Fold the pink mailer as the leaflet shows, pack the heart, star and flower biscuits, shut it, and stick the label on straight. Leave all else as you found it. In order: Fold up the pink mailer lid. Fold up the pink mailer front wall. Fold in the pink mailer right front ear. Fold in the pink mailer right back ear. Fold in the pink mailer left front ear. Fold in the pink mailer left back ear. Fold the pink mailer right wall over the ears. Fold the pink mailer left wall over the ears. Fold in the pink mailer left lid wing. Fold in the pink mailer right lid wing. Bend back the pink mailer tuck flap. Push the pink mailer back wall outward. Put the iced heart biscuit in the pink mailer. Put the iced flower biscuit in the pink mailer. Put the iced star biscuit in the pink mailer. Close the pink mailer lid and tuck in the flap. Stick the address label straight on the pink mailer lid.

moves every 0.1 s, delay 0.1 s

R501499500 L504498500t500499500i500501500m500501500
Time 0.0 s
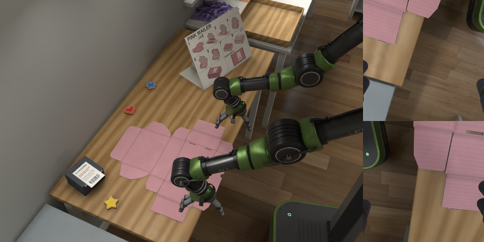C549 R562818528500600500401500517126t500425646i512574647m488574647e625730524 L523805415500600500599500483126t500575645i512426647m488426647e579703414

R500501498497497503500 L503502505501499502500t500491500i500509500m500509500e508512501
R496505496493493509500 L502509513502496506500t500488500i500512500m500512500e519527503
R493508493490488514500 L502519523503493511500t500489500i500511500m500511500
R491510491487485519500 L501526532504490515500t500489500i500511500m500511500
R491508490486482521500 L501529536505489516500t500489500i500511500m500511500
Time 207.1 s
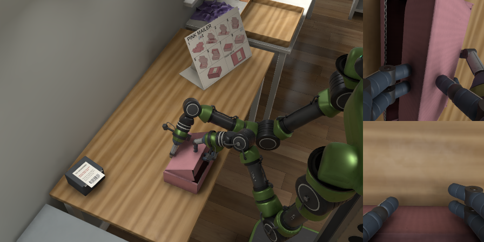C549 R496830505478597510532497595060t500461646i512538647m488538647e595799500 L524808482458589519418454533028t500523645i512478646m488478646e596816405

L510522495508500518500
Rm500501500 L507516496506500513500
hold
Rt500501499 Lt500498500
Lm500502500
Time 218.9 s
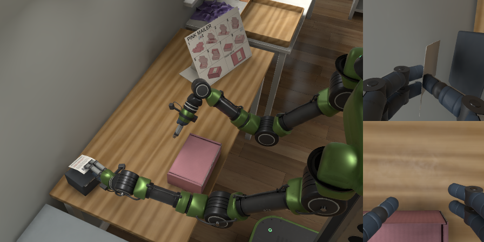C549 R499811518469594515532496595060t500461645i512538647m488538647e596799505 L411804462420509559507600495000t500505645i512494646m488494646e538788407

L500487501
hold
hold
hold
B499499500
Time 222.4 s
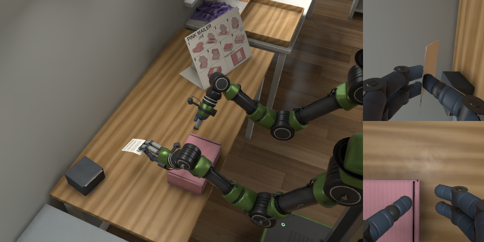C549 R520807522472595513530496595026t500478645i512521646m488521646e613798513 L469793477417515554512599490000t500505645i512494646m488494646e584806416

Rt500507498i500493499m500493499 L580509512501494502500
Rt500491503i500505502m500506502 L579513513501493502500
R501499500t500494503 L578516512502493502500
Rt500493503 L574519511503493503500
Ri500503501 L568522510503493503500
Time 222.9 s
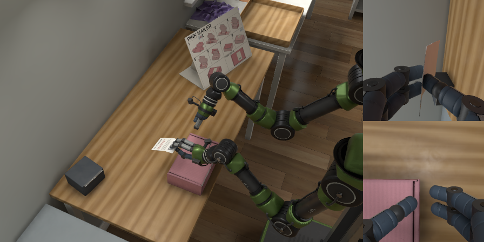C549 R520807522472595513531496595018t500482644i512517646m488517646e613798513 L500797482412513547511599492000t500505645i512494646m488494646e606815411

L556520508503494503500
L542517506503496502500
L526510503
hold
hold
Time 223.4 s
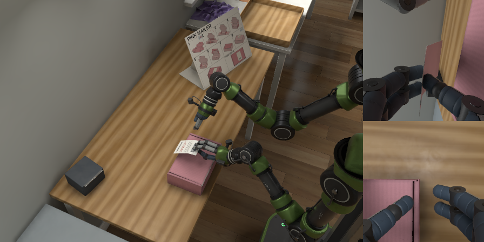C549 R520807522472595513531496595024t500479646i512520647m488520646e613798513 L521805486409509540508600496000t500505645i512494646m488494646e620817402

hold
L501500500
hold
L502501500
L505505498499499498500
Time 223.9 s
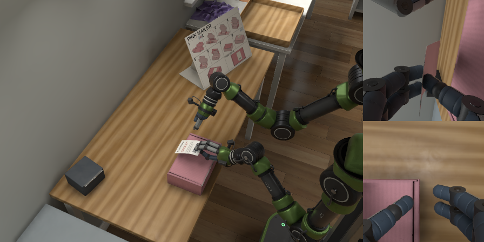C549 R520807522472595513531496595024t500479646i512520647m488520646e613798513 L522805486409509540508600497000t500505645i512494646m488494646e620817402

R500500498 L509510496498499496500
R497501489499500499500 L511514495496499492500
R492503477498500497500 L512516495495500489500
R485505462497499495500 L511517495494500486500
R479508450496499493500 L509517496492500483500
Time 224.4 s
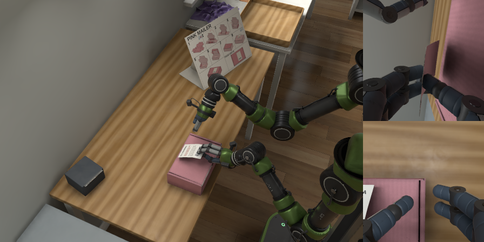C549 R519808518473596512531497595024t500479646i512520647m488520646e612797512 L525810485410518539517598493000t500505645i512494646m488494646e621817401

R476509441495499492500 L507516496491500481500
R475510438494499492500 L506515497491500480500
R479515446494499492500 L505513498492500481500
R485521457494499493500 L504511499493500483500t500476486i500519489
R492523473495499494500 L502507499495500488500
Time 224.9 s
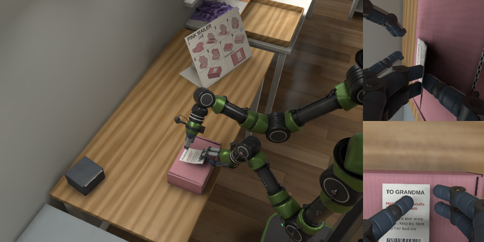C549 R510812496484599505529500596024t500479646i512520647m488520646e604791504 L527817483417544536540590483000t500505645i512494646m488494646e616817407

R497522486
R500518495
R501515498
R501510500 L501499500
Rm500500501
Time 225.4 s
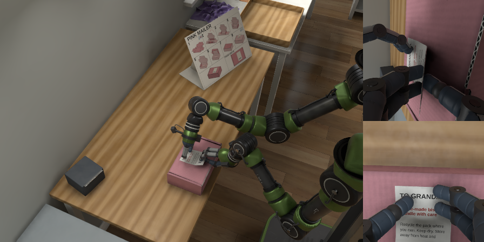C549 R509820491488599502528502596024t500479646i512520647m488520646e603790502 L528819483421551534547586480000t500505645i512494646m488494646e613816410

hold
Rm500500502
hold
hold
R501505500 L500498500t500488494i500510495m500511495
Rm500501503 Lt500501500i500501500m500501500
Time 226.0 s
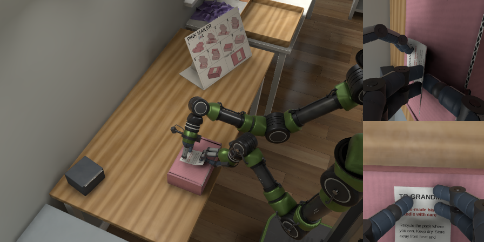C549 R509820492489599502528502596024t500479646i512520647m488520645e602790502 L528819483421551534547586480000t500505645i512494646m488494646e613816410

L500496500t500502500i500499500m500499500
L499496500t500503500i500497500m500497500
R500505499 L499496501t500503500i500496500m500496500
L499496501t500509500i500492500m500492500
Rm500502502 L499496501t500519500i500484501m500484500
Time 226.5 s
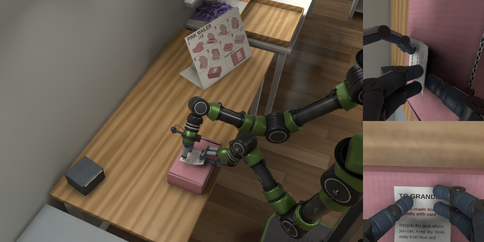C549 R509820492489599502528501596024t500479646i512520647m488519646e602790502 L528817484421551534547586480001t500509645i512490646m488491647e612816411

Rm500502502 L499496500t500527499i500479501m500480500
L499496500t500526498i500484500
L500496500t500521498i500491500m500490500
Rm500502502 L501498499t500518499
L502498499
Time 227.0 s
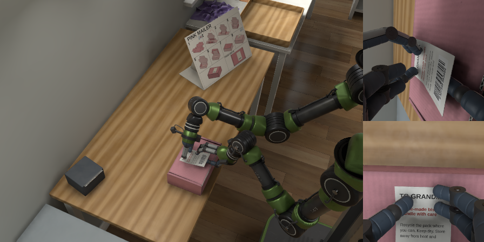C549 R509819491489599502528501596024t500479646i512520647m488520647e602790502 L526815484421551534547586480045t500533643i512470647m488470647e611815412

L502499499499500499500t500514501i500499500
L502499499t500512501
L502499499t500510502
L501499499
L501498499t500507502
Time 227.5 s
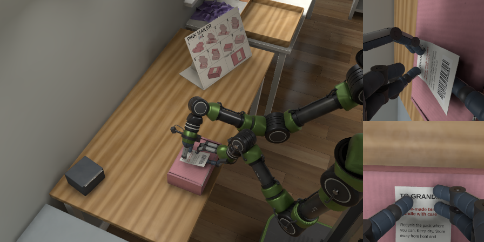C549 R509819491489599502528501596024t500479646i512520647m488520647e602790502 L526814484421551534547586480051t500538644i512469647m488469647e610815413

Rm500503502 L500498500t500505502
L499498500t500503502
L499498500t500501501
L502498499t500499500
L505499497t500497500
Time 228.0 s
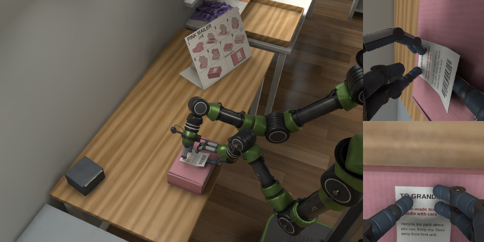C549 R509819491489599502528501596024t500479646i512520647m488520647e602790502 L526813484421552534547586480054t500540646i512469647m488469647e610815414

L509499495t500496500
L513499494t500495500
L517499492t500496499
L519499491t500497499
Rm500506503 L520499491t500497499
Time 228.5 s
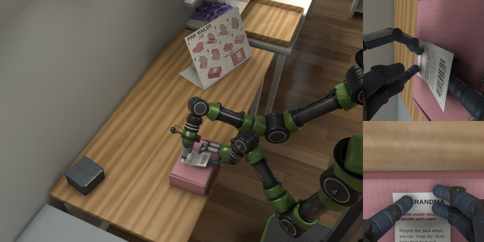C549 R508820491489599502528501596022t500479646i512520647m488516646e602790502 L529813483421551534547586480047t500534646i512469647m488469647e611815412

R501505502m500508503 L520499491t500498499
Rm500509503 L520499491
Rm500510503 L518499492
Rm500512504 L514499493t500499499
hold
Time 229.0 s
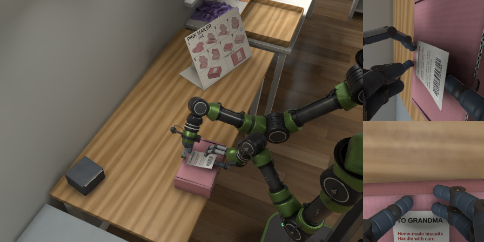C549 R508820491489599501528502596022t500479646i512520647m488516646e602790502 L536813480421551534547586480045t500531645i512469647m488469647e616816408

R502505501500501500500m500512504 L503500499t500501500
Rm500512504
Rm500513504
Rm500514504
R502504502
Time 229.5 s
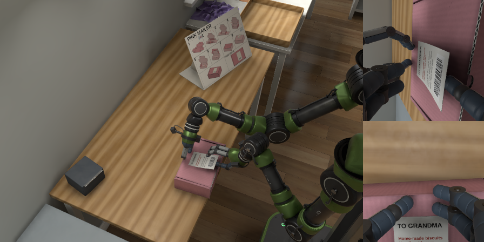C549 R508820491489599502529502596023t500479646i512520647m488517646e602790502 L537813479421552534547586480046t500532645i512469647m488469647e616817407

R502499502m500515504
R503493501
R507490498m500515504
R512490494
R515492489m500496499 L499499501
R517494488m500490497 L497499502
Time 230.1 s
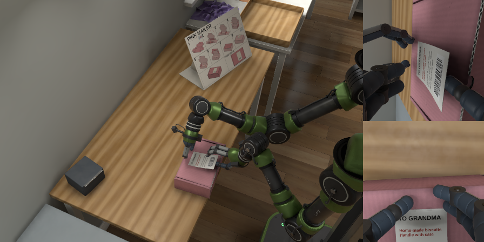C549 R510817490489599501529502596030t500479646i512520647m488532650e603791502 L537813479421552534547586480046t500532645i512469647m488469647e616817407

R513497490m500489497 L494500503
L493500503
hold
hold
hold
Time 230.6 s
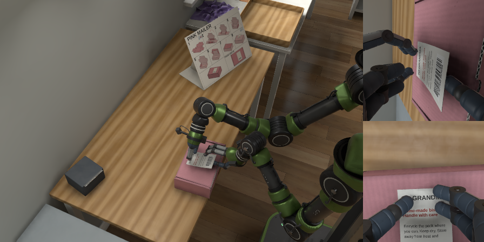C549 R514816487489599502529502596024t500479646i512520647m488521647e606793500 L535813480421552534547586480046t500532645i512469647m488469647e615816408

hold
R502504499
R503509499
R503513499
R502512500
R501508500
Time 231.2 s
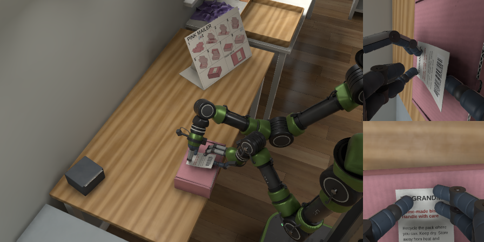C549 R514819487489599502529502596024t500479646i512520647m488520646e607794500 L534813480421552534547586480046t500532645i512469647m488469647e615816408

R501505500
L502500500
L503500499
L505500498
Rm500501502 L506500498
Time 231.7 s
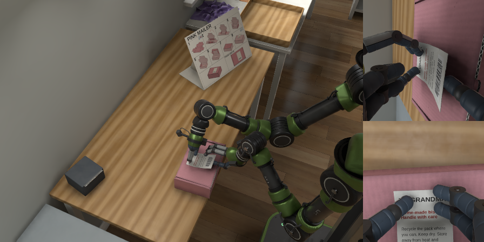C549 R514820487489599502529502596024t500479646i512520647m488519646e607794500 L535813480421552534547586480046t500532645i512469647m488469647e615816408

L506500498
L506500498
hold
Rm500502502
hold
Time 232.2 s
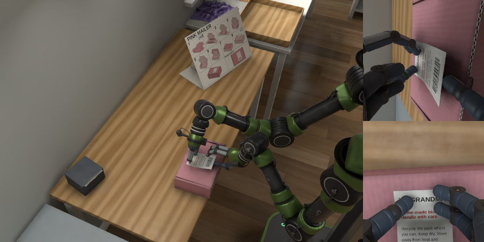C549 R514820487489599502529501596024t500479646i512520647m488519646e607794500 L537813480421552534547586480046t500532645i512469647m488469647e616817407

hold
L507499497
R502503499500499501500 L514499494
R505498497501495503500m500503503 L519500492
R510492496502492504500 L521501491500500501500
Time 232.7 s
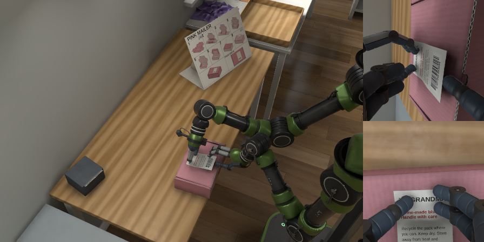C549 R514819487488599502528501596024t500479646i512520647m488519646e607794500 L540813478421552534547586480046t500532645i512469647m488469647e618817405

R517493493502492504500 L522504490501500503500
R521497493m500502501 L523509489503500507500
R518505494m500499499 L522516489505500510500
R511510496m500498498 L520521488506501513500
R505510498 L518522489506501514500
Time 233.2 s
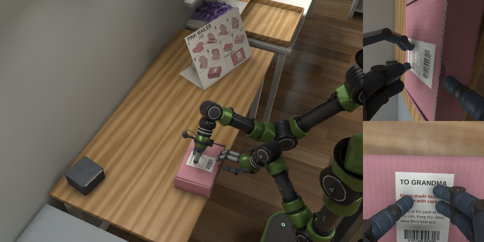C549 R520819485484599503521500598025t500479646i512520647m488521648e611798499 L548816475418545535541589482046t500532645i512469647m488469647e625818396

L515520490506501513500
L511514493504501509500
R502504499
R505498498500500502500 L503503498
R510492496501500504500
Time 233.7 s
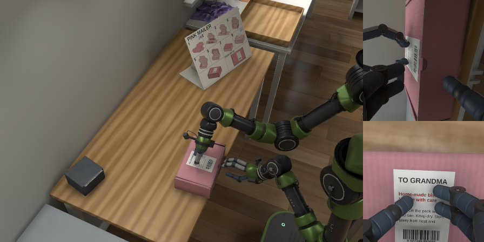C549 R520820485484599504521500598024t500479646i512520647m488520646e612799499 L552822472413531538528595487046t500532645i512469647m488469647e632816380

R517492494
R521496492
R518504494
R511511496
R505510499
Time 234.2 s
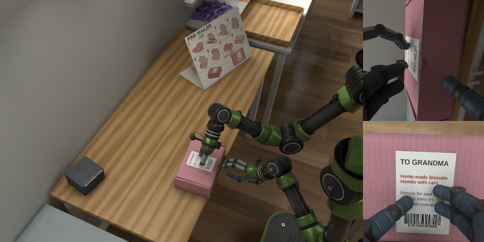C549 R526819483481598504521500598024t500479646i512520647m488520647e618802498 L552822472413531538528595487046t500532645i512469647m488469647e633816380

hold
hold
R502504499500500500500
R506497498501501502500
R511491496502501504500
R518492494502501504500m500501502
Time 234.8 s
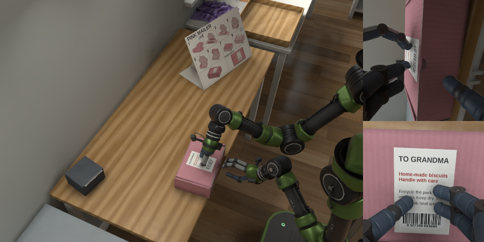C549 R527820483480598505521499598024t500479646i512520647m488519646e619803497 L552822472413531538528595487046t500532645i512469647m488469647e633816380

R522496492m500501501
R519505493501500502500
R512511496m500500499
R505510499
R502507500
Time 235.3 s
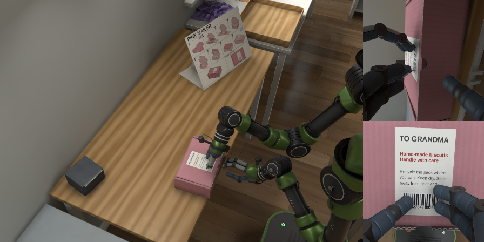C549 R533820481476597508522498598024t500479646i512520647m488520646e626807496 L552822472413531538528595487046t500532645i512469647m488469647e633816380

Rm500500501
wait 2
R502494499t500490500i500509500m500510502
R502482501t500479499i500517500m500521501
R504470510501501502500t500473499i500522500m500531500
R508463522503501506500t500484500m500520500 L500499500
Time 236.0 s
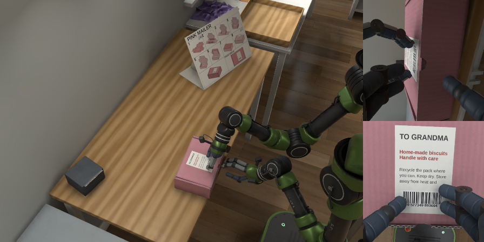C549 R534818481476597508522498598048t500466646i512530647m488532647e626807496 L552822472413531538528595487046t500532645i512469647m488469647e633816380

R513467540505501510500t500494500m500507500 L492499503
R518473556508501514500 L483499506
R521478567509501516500m500497500 L476500508
R522481572510501517500 L473499509
R523481573511501517500 L475500509
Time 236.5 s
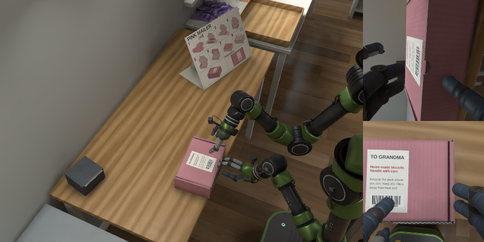C549 R538806499461591515524494597071t500455645i512543647m488544647e629809501 L547822473413531538528595487046t500532645i512469647m488469647e632816383

R523482572511502518500 L478499509
R522482570511502517500 L480499509
R521483566510502516500 L481499509
R517486556509501514500 L481499509
R513490543507501511500 L483500508
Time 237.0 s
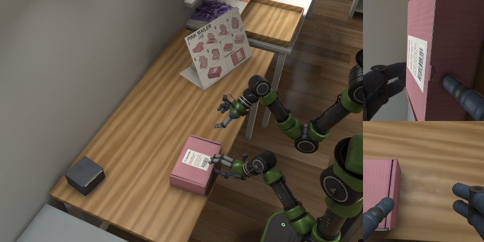C549 R546799527442577527527487595071t500455645i512543647m488544647e641813507 L538822477413531538528595487046t500532645i512469647m488469647e628817391

R508493526 L487500506
R505496513
Lt500499500
hold
hold
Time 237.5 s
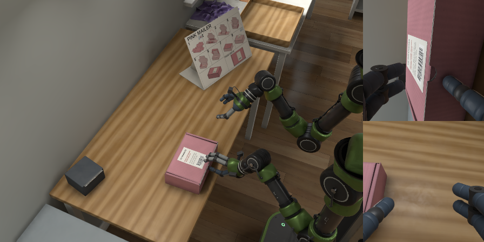C549 R548797536436571531529485594071t500455645i512543647m488544647e645814509 L534822479413531538528595487046t500532645i512469647m488469647e626817395

L501499499
L502498498t500504500i500496500m500496500
L509495493t500514500i500488500m500488500
L516492486t500512500
L514486472
L506481458500499500500
L491478446
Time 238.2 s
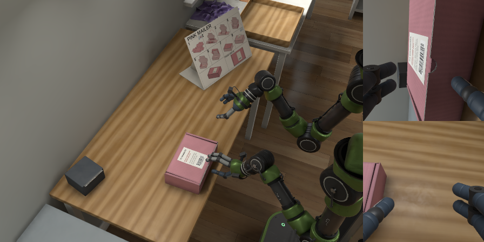C549 R548797536437571531529485594071t500455645i512543647m488544647e645814509 L537820475413531538528595487068t500544645i512459647m488459647e628817391

L479477439500498500500
L472477436500497500500
L470477436
L470478437500497501500
L472479440
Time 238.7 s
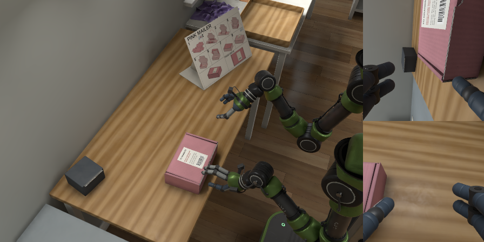C549 R548797536437571531529485594071t500455645i512543647m488544647e645814509 L529811450412531537529595488069t500544645i512458647m488458647e636816389

L476482450500498501500
L482486461
L489491476500498500500
hold
hold
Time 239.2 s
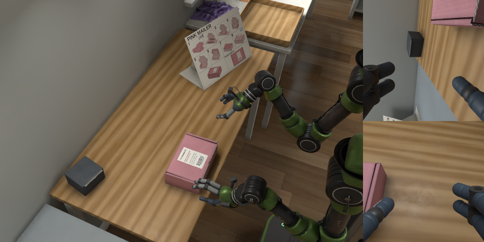C549 R548797536437571531529485594071t500455645i512543647m488544647e645814509 L521806434412531535529595488069t500544645i512458647m488457647e635817393

hold
hold
hold
R493502493498500498500t500509500i500492500m500492500
R484504485496500495500t500512500i500488500m500488500
R472507474494501490500t500512500i500488500m500488500
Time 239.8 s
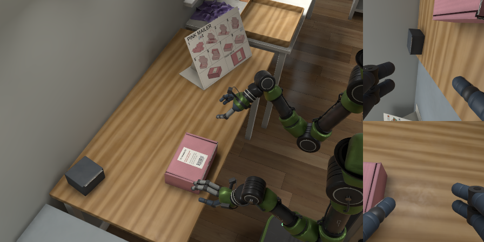C549 R547797535437572531529485594064t500459645i512540647m488540647e645814509 L521805433411531534529595489069t500544645i512458647m488457647e635817393

R463510465492501487500t500512500i500488500m500488500
R457511459491501485500t500503500i500498500m500497500
R454512456490501484500t500512497i500491498m500491498
R453512455489501483500t500502500i500498500m500498500 L501499499
R452512455489502483500t500511497i500491498m500491498
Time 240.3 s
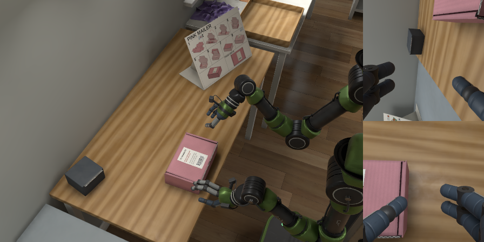C549 R532802521452585523528490595036t500474644i512527646m488527646e630809509 L521805433411531534529595489069t500544645i512458647m488457647e635817393

R452513455489502483500t500499502i500499501m500498501
R452513455489502483500t500506499i500495499m500495499
R452513455489501483500t500497502i500501501m500501501
R454514456489501484500
R461518462490501486500
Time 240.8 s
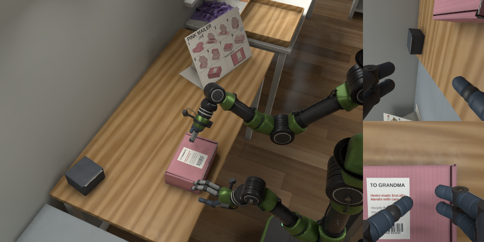C549 R513808503475596511529497596028t500478645i512522646m488523646e610796506 L521805433411531534529595489069t500544645i512458647m488457647e635817393

R470523471492501489500t500498500
R481526482494500493500
R490526490496500496500
R496522495498500498500
R500518498
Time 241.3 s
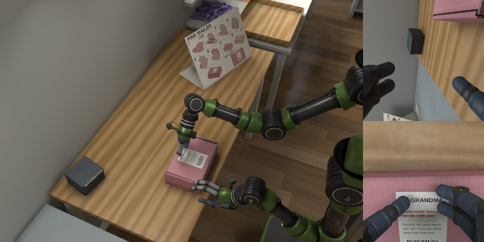C549 R503818493489599502530501595031t500475645i512523646m488524647e598786503 L521805433411531534529595489069t500544645i512458647m488457647e635817393

hold
R501506500
hold
hold
Rm500501501
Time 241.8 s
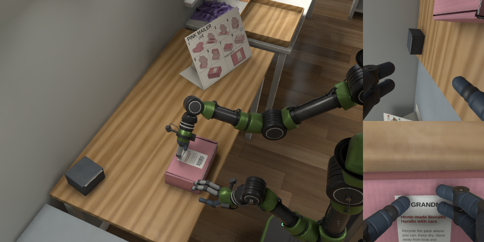C549 R503820493489599502530501595031t500475645i512523646m488524646e598785503 L521805433411531534529595489069t500544645i512458647m488457647e635817393

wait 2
R502493500t500491500i500509500m500511502
R503482502t500483500i500518500m500522501
R507470510501500503500t500482500i500518500m500527500
R514463521502500505500t500488500m500514499
R524467537505499508500m500503500
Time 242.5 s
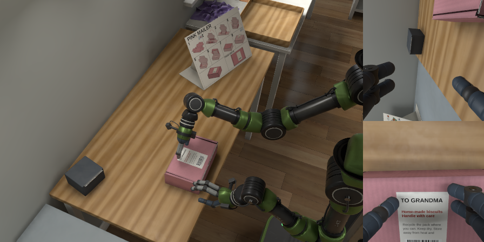C549 R504813495487599503530501595069t500458645i512540647m488546646e599786504 L520805433411531534529595489069t500544645i512458647m488457647e635817393

R532473552507499510500m500497500
R536478562508499512500
R538480565508499513500
R539481566509499513500
R540482566509499513500
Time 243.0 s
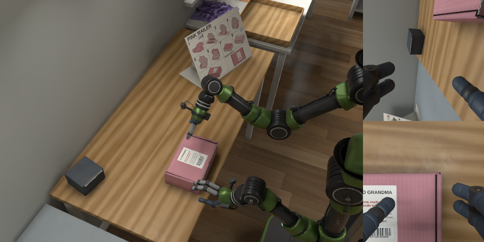C549 R515804515473596511529497596070t500456646i512542647m488544647e607793510 L521805433411531534529595489069t500544645i512458647m488457647e635817393

R539483564509499513500
R537484560508499512500
R530486550507500510500
R524489539506500507500
R515493524
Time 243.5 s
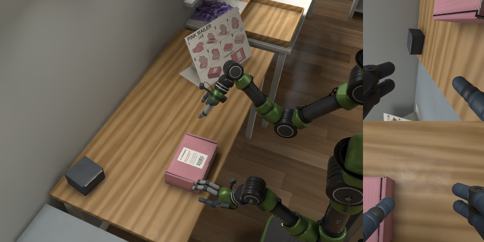C549 R528798539457588520529492596070t500456646i512542647m488544646e619801518 L521805433411531534529595489069t500544645i512458647m488457647e635817393

R508496512502500502500
hold
hold
hold
hold
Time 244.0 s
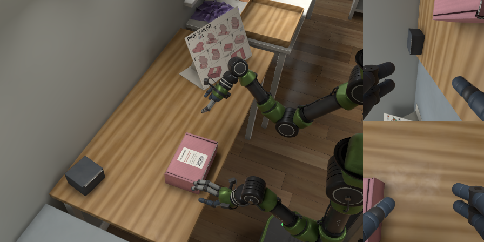C549 R531797544455587522529491595070t500456646i512542647m488544646e621802520 L521805433411531534529595489069t500544645i512458647m488457647e635817393

hold
hold
hold
hold
hold
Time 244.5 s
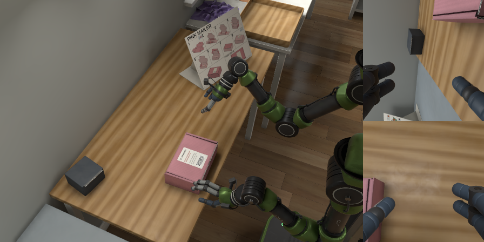C549 R531797544455587522529491595070t500456646i512542647m488544646e621802520 L521805433411531534529595489069t500544645i512458647m488457647e635817393

done
